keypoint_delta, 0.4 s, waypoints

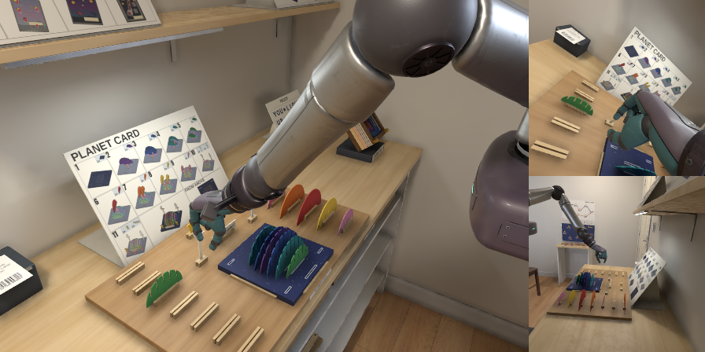R -112 489 626, -11 99 7, -78 -13 61, 11, tips 15 29 124, 15 65 126, 7 44 74, -10 40 66, -21 39 60. Base. Camera 632, 1 48 88, 100 -1 0

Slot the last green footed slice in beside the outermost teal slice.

R416539480509499493503500500t500500500i500500500m500500499r500500499l500500500 B500500500
